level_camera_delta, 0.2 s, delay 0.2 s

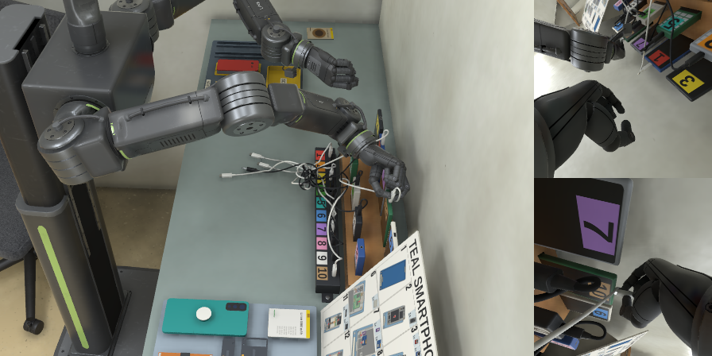R 253 941 872, 1 50 -86, 99 -12 -6, 0, tips 8 36 88, 15 48 92, 6 38 53, -8 36 47, -19 35 43. L 207 846 1167, 98 14 13, -13 1 99, 6, tips 14 -26 90, 15 -53 92, 5 -37 62, -9 -34 55, -18 -32 50. Base. Camera 1109, 0 71 71, 100 0 0

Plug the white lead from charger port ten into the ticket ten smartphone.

R501503501500500502501t510516489i505477484m500500500r500500500l500500501 L501500500500500500501t500500500i500500499m500500500r500500499l501500499 B500500500
